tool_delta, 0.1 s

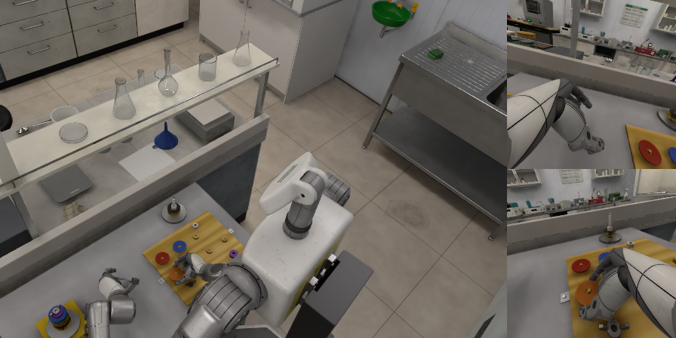R -103 1505 789, -64 76 -11, -18 0 98, 36, tips 12 11 134, 17 80 136, 6 47 80, -11 44 71. L -283 1425 721, 26 70 66, 93 0 -36, 45, tips 12 -9 134, 16 -93 136, 7 -47 81, -11 -43 72. Camera 1523, 10 74 67, 99 -13 0

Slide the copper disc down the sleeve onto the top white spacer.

R500500500500500500484t500506500i500494499m501500496r500500497 L500500500500500500499t500500500m500500500r500500500
